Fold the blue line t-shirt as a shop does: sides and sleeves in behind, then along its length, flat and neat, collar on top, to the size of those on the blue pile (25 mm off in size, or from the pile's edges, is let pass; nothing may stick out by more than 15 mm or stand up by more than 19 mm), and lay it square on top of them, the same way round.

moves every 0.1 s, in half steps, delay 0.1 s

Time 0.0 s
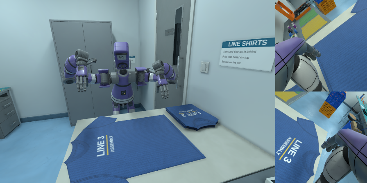C518 R414558449500600500519500402096t515488623i521606624m504606625r487607622e358552508 L539580469500600500480500598096t515512623i521394624m504394625r487393622e579568542

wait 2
L500500500501498498500
L499498502503496495500
L499496502503494495500
L499494502504490493500
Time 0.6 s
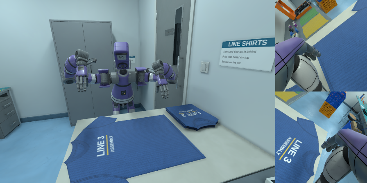C518 R414558449500600500519500402096t515488623i521606624m504606625r487607622e358552508 L538580469502600502478499598096t515512623i521394624m504394625r487393622e578567541

L497494503508488490500
L495494503509488487500
L495492505509486485500e485466479
L496492507509484485500e486458483
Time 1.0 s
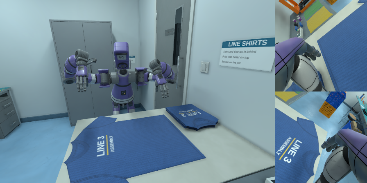C518 R414558449500600500519500402096t515488623i521606624m504606625r487607622e358552508 L538579470510599508468496595096t515512623i521394624m504394625r487393622e575563536

Re500500500 L496490507510482483500e481456480
L495490505512480483500e475458475
L495490503512480483500e474454478
L495492505514480480500e471438484
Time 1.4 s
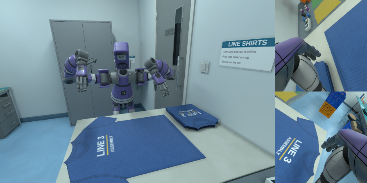C518 R414558449500600500519500402096t515488623i521606624m504606625r487607622e358552508 L537577472520596518455493589096t515512623i521394624m504394625r487393622e570553532

L496492507514480480500e469428491
L496490507512480481500e463424493
L495490505512480481500e459428493
L495490505512478481500e453430493
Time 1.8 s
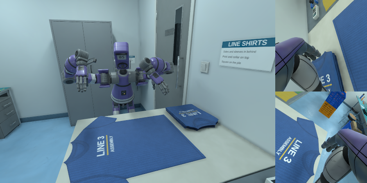C518 R414558449500600500519500402096t515488623i521606624m504606625r487607622e358552508 L537574474530590531441492580096t515512623i521394624m504394625r487393622e563538530

L497490505512478483500e449438492
L497490505512480483500e449446492
L498492507512482483500e446452490
L497492505510484483500e449460492
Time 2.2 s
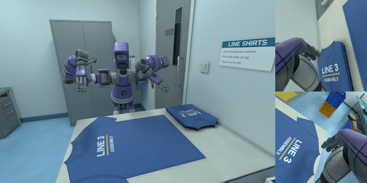C518 R414558449500600500519500402096t515488623i521606624m504606625r487607622e358552508 L537572476536582544428494569096t515512623i521394624m504394625r487393622e552526528

L497492505511484485500e451466491
L497494505509484485500e453472491
L497494505509486487500e457476492
L499496502508490490500e461482493
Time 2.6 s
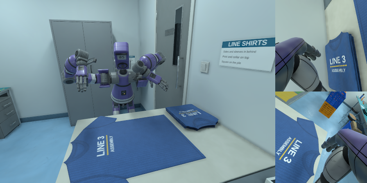C518 R414558449500600500519500402096t515488623i521606624m504606625r487607622e358552508 L536571477539575554420498560096t515512623i521394624m504394625r487393622e542520526

L499494502506490490500
L499496502502492493500e479492497
L499500502503496495500
L500500500
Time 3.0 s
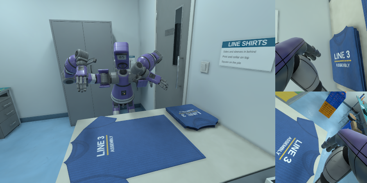C518 R414558449500600500519500402096t515488623i521606624m504606625r487607622e358552508 L536570478539571558417500556096t515512623i521394624m504394625r487393622e537518525

hold
hold
Lm500501500r500501500
R500504500t500506501i500494501m500494500r500494500 L502504500499500502500t500494501i500506501m500506500r500506500
R498508499t500511501i500489501m500488500r500488500 L502508500499502502500t500489501i500511501m500512500r500512500
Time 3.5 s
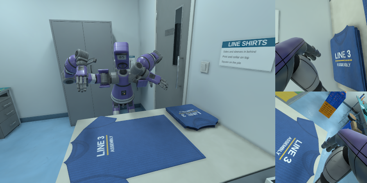C518 R414559449500600500519500402096t515489623i521604625m504605625r487606622e358553508 L536570478539571558417500556096t515511623i521396625m504395625r488395622e537518525

R497516497t500511501i500488501m500488500r500488500 L504512499497506505500t500489501i500512501m500512500r500512500
R495524495t500512500i500488500m500488500r500488500 L506518499496508507500t500487500i500512500m500512500r500512500
R494532493t500512500i500489500m500488500r500488500 L508524498494508510500t500488500i500512500m500512500r500512500
R494538491t500502500i500501500m500499500r500494500 L510532498492510510500t500498500i500500499m500501500r500506500
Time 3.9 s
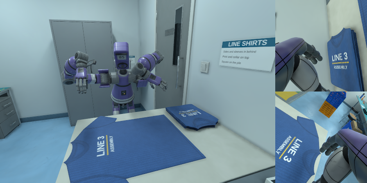C518 R413562448500600500519500402074t515502624i521590626m504592625r488592622e357554509 L537573478539574555419498559073t515497624i521410626m504409625r488409622e539519526

R493544489500498500500t500512500i500495500m500496500r500494500 L512536497491514513500t500489500i500506500m500504500r500506500e546520511
R493548489t500502500i500498500m500498500r500498500 L514538497491516515500t500498500i500502500m500502500r500502500e552526512
R491554488t500504500i500497500m500495500r500497500 L516542496489516515500t500496500i500506500m500505500r500503500e555532513
R489558488m500499500 L516548496487516515500t500497500m500501500e560540516
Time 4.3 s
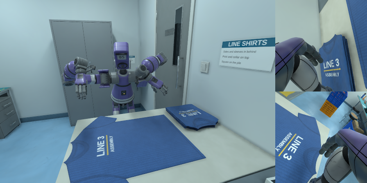C518 R412573445500600500520500402060t515510624i521585626m504586625r488584622e354559512 L540582476536582545427495569059t515490624i521416625m504415625r488416622e551524529

R490562486500498500500t501515499i500492500m500496500 L517550496488518517500t501482498i500510499m500505499e564550519
R490562486t500501500i500499500m500498500r500499500 L517550496488518517500t500499500i500501500m500502500e563550524
R490566486t500505500i500498500m500497500 L517554496488520519500i500499500e562554528
R488566486t499493500m500499500 L517554496486520520500e561560532
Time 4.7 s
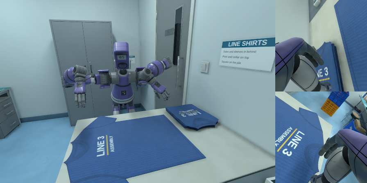C518 R410585443500600500521500402051t516517624i521582626m504583625r488583622e352563514 L543592475532589534437493577047t516482624i521421625m504418625r488417622e561532532

R488568486500498500500 L520554497486520520500e557556538
R488566484 L520554497486520518500
R488566484 L519554495488520517500t500501500
R488564486 L519554495488518519500
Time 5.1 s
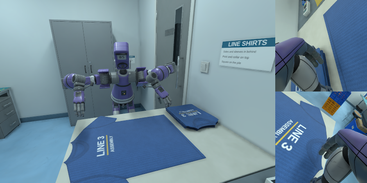C518 R407601439500600500522500402056t515511624i521583626m504582625r488583622e350568516 L547605473522596519452493587055t515488624i521418625m504417625r488417622e575546542

R489562488 L517552496488518519500
R491560488500498500500 L516550496488518517500
R491556488 L516546496487516515500
R491550488 L516542496489516515500
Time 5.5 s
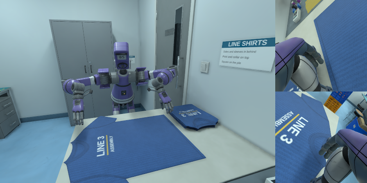C518 R405613437500600500523500403056t515511624i521583626m504582625r488583622e350570517 L550615472512599510463495593056t515489624i521418625m504417625r488417622e580552549

R491546490 L514538497491514513500
R492542492 L514534497491512513500
R494534493 L510528498492510510500
R497528495 L508522500494508508500
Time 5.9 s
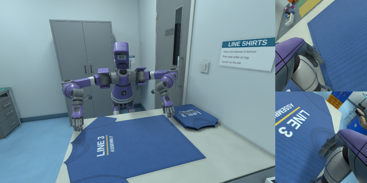C518 R403623435500600500523500403056t515511624i521583626m504582625r488583622e350574517 L552623471503600502474499596056t515489624i521418625m504417625r488417622e584560557

R497520497 L506516499495506505500
R497512497 L504510499
R500504498500498500500 L502504500499500502500
L502502500500500502500
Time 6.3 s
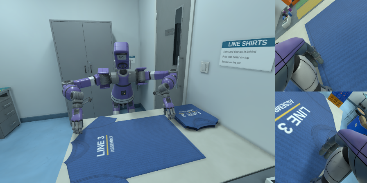C518 R403626434500600500524500403056t515511624i521583626m504582625r488583622e350574517 L553626471500600500476500597056t515489624i521418625m504417625r488417622e585562559

hold
R500500500
hold
R500504500 L498504500
R500510500 L500510500
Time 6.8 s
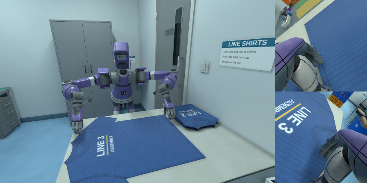C518 R403626434500600500524500403056t515511624i521583626m504582625r488583622e350574517 L553626471500600500476500597056t515489624i521418625m504417625r488417622e585562559

R500518500 L500516500e497496497
R500522500 L500522500
R500524500 L500524500
R502524501 L500526502
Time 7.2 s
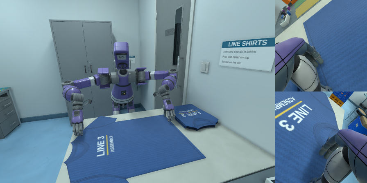C518 R403630434500600500524500403056t515511624i521583626m504582625r488583622e350576517 L553630471500600500476500597056t515489624i521418625m504417625r488417622e585562558

R502518501 L502518500
R500512500 L502512500
Re501496498 L500506500
R500502500
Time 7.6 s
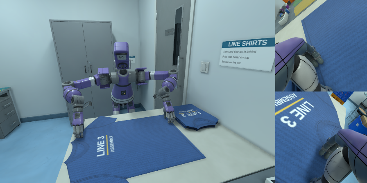C518 R403633434500600500524500403056t515511624i521583626m504582625r488583622e351576516 L553633471500600500476500597056t515489624i521418625m504417625r488417622e585563557

hold
hold
R500502500 L500502500
R500504500 L500504500
R500504500
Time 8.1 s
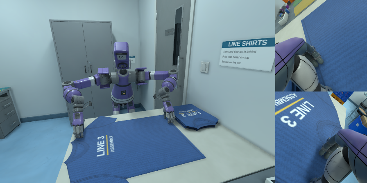C518 R403633434500600500524500403056t515511624i521583626m504582625r488583622e351576516 L553633471500600500476500597056t515489624i521418625m504417625r488417622e585563557

L500502500
hold
Ri500499499
hold
R500506500 L500504500
R500508500m500501500 L500506500
L500506500
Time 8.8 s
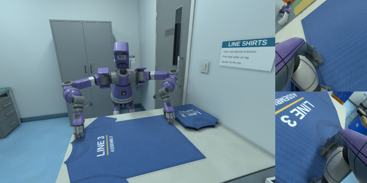C518 R403634434500600500524500403056t515511624i521582625m504582625r488583622e351576516 L553634471500600500476500597056t515489624i521418625m504418625r488417622e585563557

Lm500501500
hold
Li500499501
Ri500500501 L500506500
Rt501500500
Rt500503500i500497500m500498500r500497500 Lt500497500i500502500m500503500r500503500
Rt500505500i500495500m500495500r500495500 Lt500495500i500505500m500505500r500505500
Rr500495500 Lr500505500
R500506500t500505500i500495500m500496500r500495500 Lt500495500i500505500m500505500r500505500
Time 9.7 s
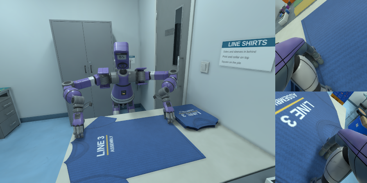C518 R403634434500600499524499403050t515514624i521579625m504579625r488579622e351576516 L553634471500600499476501597050t515486624i521421626m504421625r488421622e585563557

Rt500505500i500495500m500496500r500495500 Lt500496500i500506500m500505500r500505500
Ri500495500m500496500r500495500 Lt500496500i500506499m500505500r500505500
Rt500504500i500495500m500496500r500495500 Lt500496500i500506500m500505500r500505500
Rt500504500i500495500m500496500r500495500 Lt500496500i500506500m500505500r500505500
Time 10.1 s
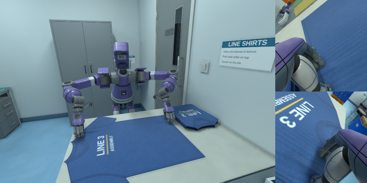C518 R403634434500600500524500403043t515517624i521575625m504575625r488573622e351576516 L553634471500600499476500597041t515483625i521427625m504426625r488427622e585563557

Rt500504500i500495500m500496500r500495500 Lt500495500i500505500m500504500r500505500
Rt500504500i500495500m500496500r500495500 Lt500495500i500506500m500505500r500505500
Rt500505500i500495500m500496500r500495500 Lt500495500i500506500m500505500r500505500
Rt500505500i500495500m500496500r500495500 Lt500495500i500506500r500505500
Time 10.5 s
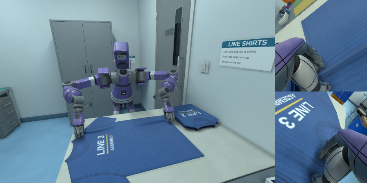C518 R403634434500600500524500403036t515520624i521571625m504571625r488568622e351576516 L553634471500600500476500597033t515479625i521431626m504431625r488432622e585563557

Rt500505500i500495500m500496500r500495500 Lt500494500i500507500m500505500r500505500
Rt500505500i500495500m500496501r500495500 Lt500494499i500507499m500505500r500505500
Rt500505500i500495500m500496501r500495500 Lt500494499i500507499r500505500
Rt500505500i500494500m500495500r500495500 Lt500494500i500506500m500505500r500505500
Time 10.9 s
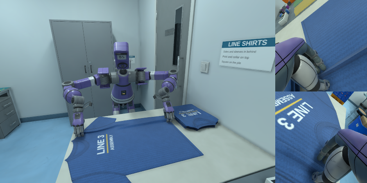C518 R403634434500600500524500403025t515526625i521566626m504566626r488561622e351576516 L553634471500600500476500597019t515472624i521439625m504438625r488439622e585563557

Rt500506500i500494500m500494500r500494500 Lt500496500i500505500m500504500r500505500
Rt500506500i500494500m500495500r500494500 Lt500496500i500505500m500504500r500505500
Rt500506500i500494500m500495500r500494500 Lt500495500i500506500m500504500r500505500
Rt500506500i500494500m500495500r500494500 Lt500495500i500506500m500504500r500505500
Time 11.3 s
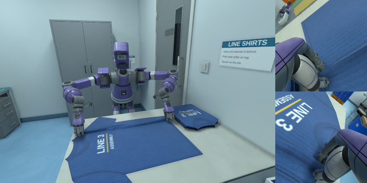C518 R403634434500600500524500403014t516531625i521560626m504560625r488555622e351576516 L553634471500600500476500597011t515469624i521444626m504442625r488444622e585563557

Rt499506500i500494500m500495500r500494500 Lt500495500i500506499m500504500r500505500
Rt499506500i500493500m500495500r500495500 Lt500494500i500507498m500504500r500506500
Rt499507499i500493499m500494499 Lm500505500r500505500
Rt500508499i500492498m500494500 Lt500498499m500505500
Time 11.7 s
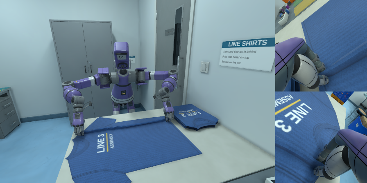C518 R403633434500600500524500403004t515536625i521554627m504555626r488548622e351576516 L553634471500600500476500597003t515465625i521449626m504446625r488450622e585563557

Rt500506499i500495498m500494499 Li500501500m500505500
Rt500504499m500494499 Lm500506500
Rt501519494i498489496m500495497 Lt500489497i499504498m500502498
Rt503533486i497481492m501491495 Lt502475491i498512494m500505496
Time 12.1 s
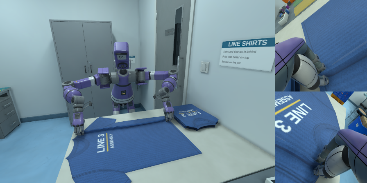C518 R403633434500600500524500403002t515535626i521553626m504552626r488547622e351576516 L553634471500600500476500597002t515467625i521450626m504451626r488453622e585563557

Rt505543478i497474488m501488493 Lt504462483i498520490m501508494
Lt505460480i498522489m501511494
Rm501486493
Rt505543477i496475487
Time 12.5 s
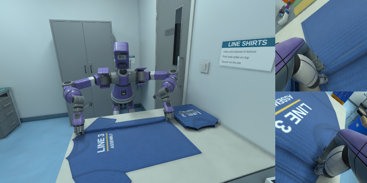C518 R403633434500600500524500403000t515536626i522551626m502552626r488547622e351576516 L553634471500600500476500597000t515464625i521449626m504448625r488453622e585563557

hold
Li497524488
hold
hold
hold
Lt505461479
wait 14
R498502500 L500500500500500500500
R496496501500502500500 L500492502
R497482503498500499500 L501480504498500499500
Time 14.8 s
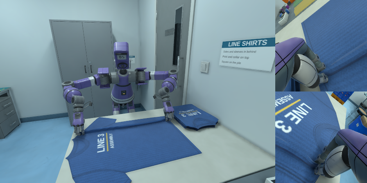C518 R403633434500600500524500403000t515537626i522551626m501552626r488547622e351576516 L553633471500600500476500597000t516463625i522449626m504448625r488453622e585563557

R499466504496500499500 L499466504496500499500
R499454506494500499500 L498456507496500499500
R498450507493500498500 L498450507496500499500
R498444507493500498500 L500444508493500498500
